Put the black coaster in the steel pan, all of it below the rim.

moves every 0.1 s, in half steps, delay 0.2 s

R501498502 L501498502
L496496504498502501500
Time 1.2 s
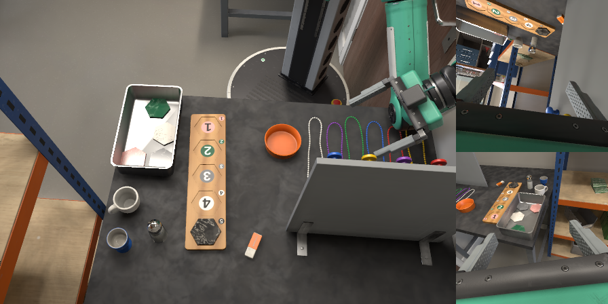C562 R409674458524539411405491470110e430722558 L560667350418554479527504404110e617721398

L484490508496504500500e509494496
L467484514491510500500e524482490
L448478522487516500497e523476484
L433472527482522500500e495474478
L422472528479526499500
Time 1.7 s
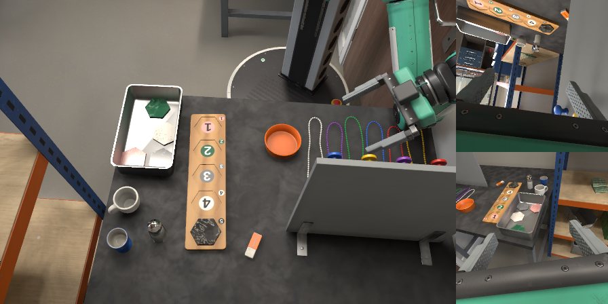C562 R409674458524540411405491470110e430722558 L554665352418553481522499403110e619720397

L420474527476528496500
L424480522475528495500
L433488518476528492500
L438494515475528490497
L445498510475526490500
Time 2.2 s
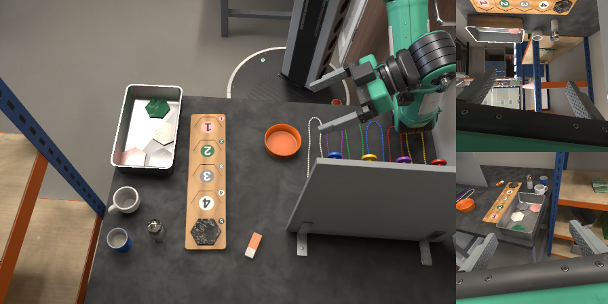C562 R409674458524540411405491470110e430722558 L534659358416554490498479402107e613712390

L450504507477524489500
L456508502476524488500e488472481
R503498501 L460512500475524486497e490468480
L463516498475522486500
L464518496477522485500
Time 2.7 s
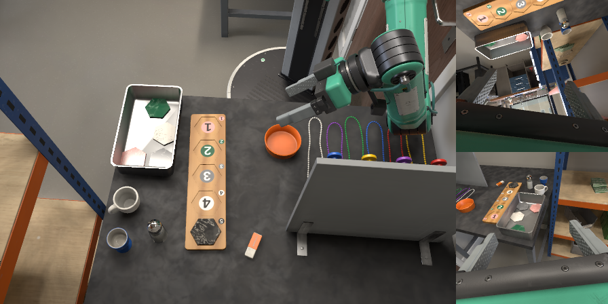C562 R409675458524540411405491470110e430722558 L519660359422562497471459413101e606705385

L467520492476522483500
L470522490474522484500
L474526488474522484500
L475528486476522483497
L477530485476522483500
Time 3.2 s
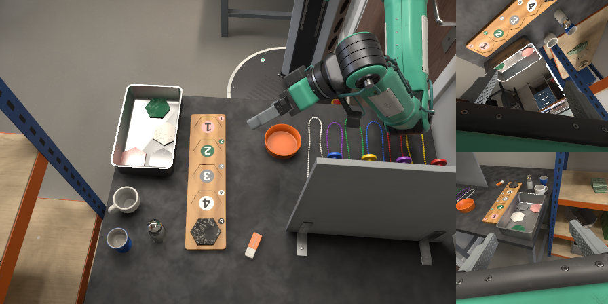C562 R409674458524540411405491470110e430722558 L509667356433574496445447435101e601697381

L476532483476520483500
L478534482474520484500
L479536481474520484500
L482536478476520483500
L482536478476522483497
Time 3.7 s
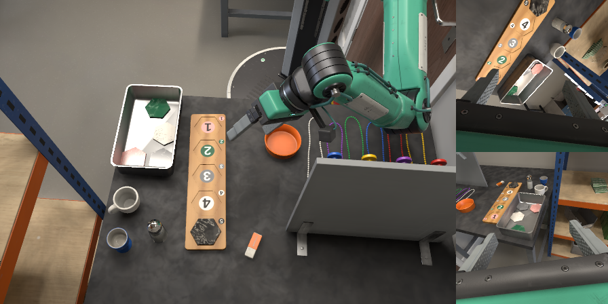C562 R409674458524539411405491470110e430722558 L502676352444582491427446458098e597694379

L483540475476522483500
L483540475473520482500
L482542473473520482500
L482544473476522483497
L483544471476522483500
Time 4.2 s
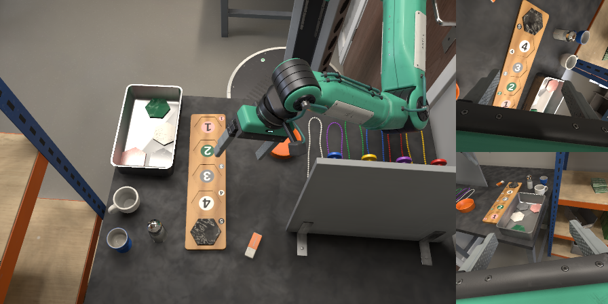C562 R409674458524540411405491470110e430722558 L497687345456588481413453486095e595691378

L482544469476522483500
L482546469476522483500
L480548470476522483500
L479550468475522486500
L478550466475522486497
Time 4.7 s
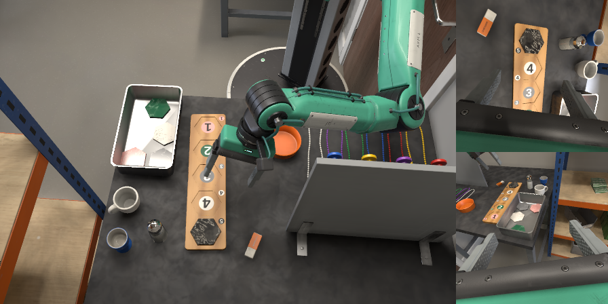C562 R409674458524540411405491470110e430722558 L491701335467589469406471517092e590690378

L476552465476524483500
L473552464478524482500
L473550464479524486500
L475544468481522489500e475498504
L481534476487516491500e479496504
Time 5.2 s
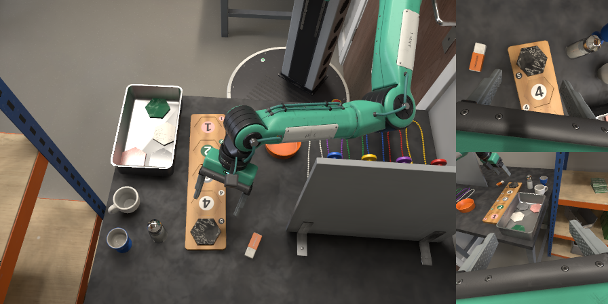C562 R409674458524540411405491470110e430722558 L485715326472586458409490539089e586690379

L488520486490510494500
L495510494
L499504498497502499500
hold
hold
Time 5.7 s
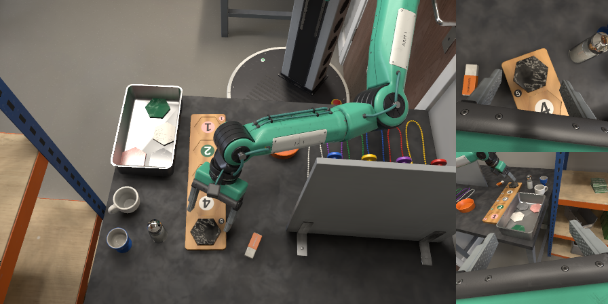C562 R409674458524539411405491470110e430722558 L481722321473584453413500550089e582690380

hold
hold
L503496501
L504496503
L504496503
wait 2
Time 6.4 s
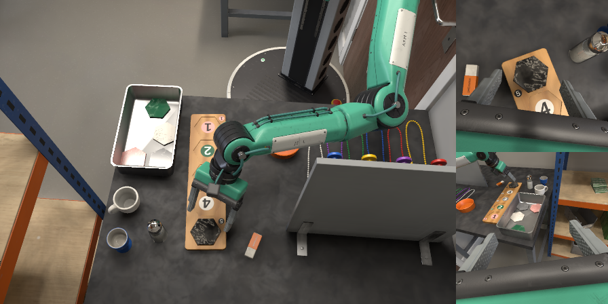C562 R409674458524539411405491470110e430722558 L481722322473584453413500550089e582690380

L501504497501500502497
L498512492
L494526487500500500496
L491534482500500500494
L491536482
L493532486
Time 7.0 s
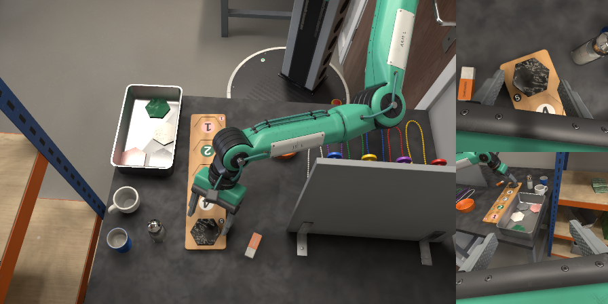C562 R409674458524539411405491470110e430722558 L479726319473584453413500550080e580691380

L496524493
L500518496
L502510499
L501506502
hold
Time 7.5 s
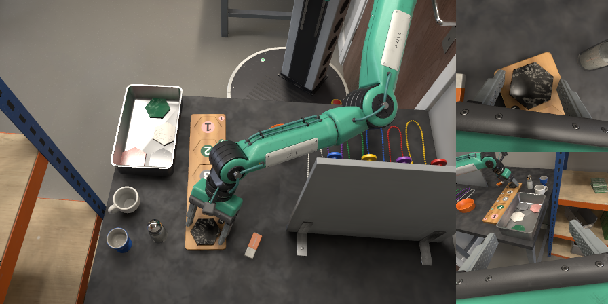C562 R409674458524539411405491470110e430722558 L478734316473584453413500550080e577693382

hold
L503498501500498500467
hold
hold
hold
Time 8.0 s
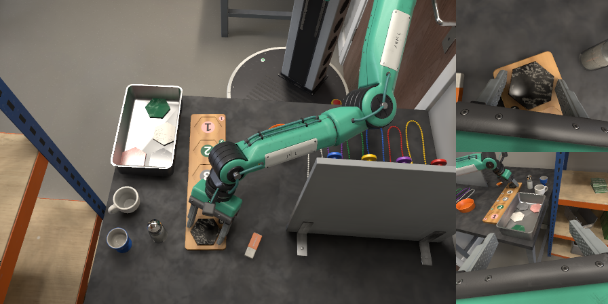C562 R409674458524539411405491470110e430722558 L478734316473584453413500549065e577694382

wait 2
L502492499
L501486502
L497474508500502500500
L493464517500506500500
L483452533500510500500
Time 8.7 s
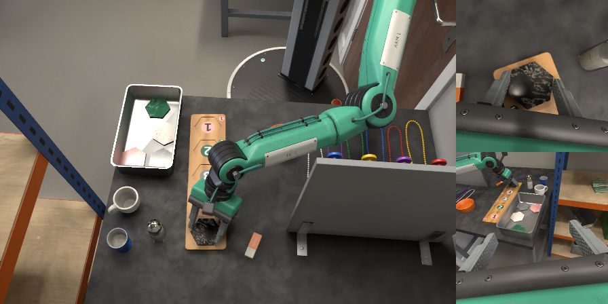C562 R409675458524539411405491470110e430722558 L478733317473584453413500549064e577693382

L472446547500514500500e491482496
L463442564500518500500e485480496
L455444576500520500500e476484501
L450454583500522500500e471490505
L449466586500522500500e469494509
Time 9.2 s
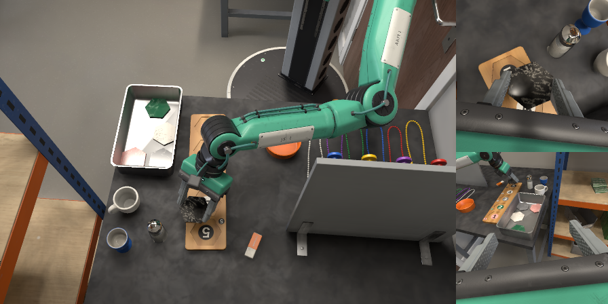C562 R409674458524539411405491470110e430722558 L470720328468584456420500560064e576690381

L446482590500524500500e466500513
L442492594500524500500e462504517
L443500596500524500500
L442502598501524502500
L444502598501524502500
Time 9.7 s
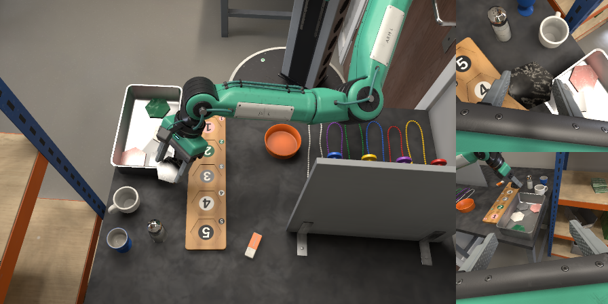C562 R409675458524539411405491470110e430722558 L454714352459584464434500575064e568689383

L444502598500524500500
L444502598500524500500e449500528
L443504596500524500500e450498530
L451502585501522502500e454500528
L459500574501518502500e460502527
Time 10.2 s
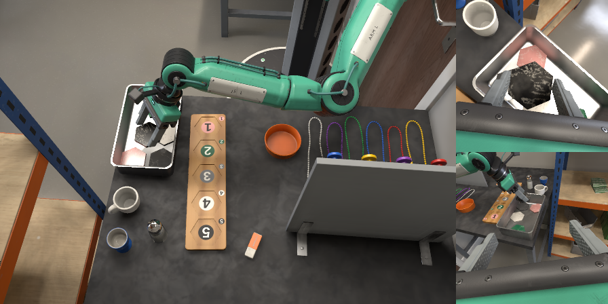C562 R409674458524539411405491470110e430722558 L437715378452584474453500588064e556690390

L472500552500512500500e468498521
L483498533500508500500
L494498514
hold
hold
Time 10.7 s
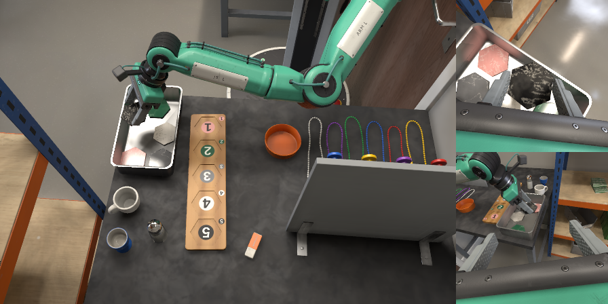C562 R409675458524539411405491470110e430722558 L428716393449584481464500593064e546690395

hold
L503504501
L505514502
L505530502500498500500
L507542501
L505552502500498500500
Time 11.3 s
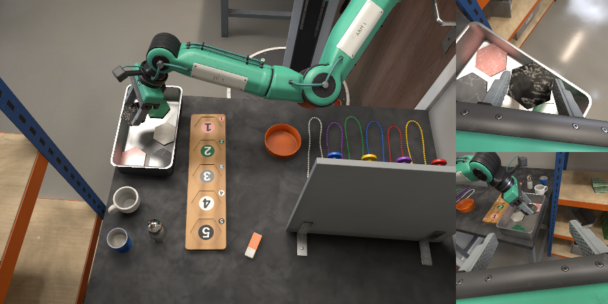C562 R409674458524539411405491470110e430722558 L428718393449584481464500593064e547691396

L504552500
L503548501
L503538501
L503526501
L503516501
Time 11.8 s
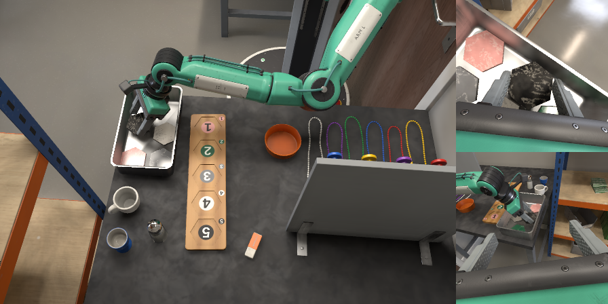C562 R409675458524539411405491470110e430722558 L429731393450584480463500593064e548698398

L503510501
hold
L504500500
hold
hold
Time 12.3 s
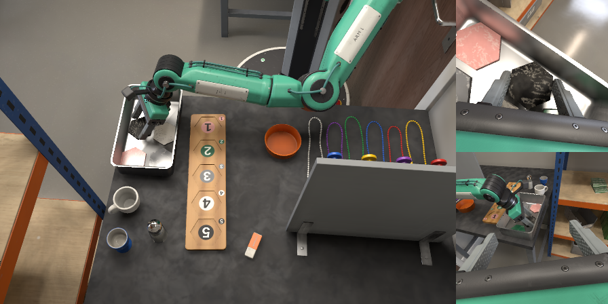C562 R409674458524539411405491470110e430722558 L429736393450584480463500593064e549700399

L502500499
hold
L502500499500500500510
L502500499500500500509
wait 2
L504494503
L503488501
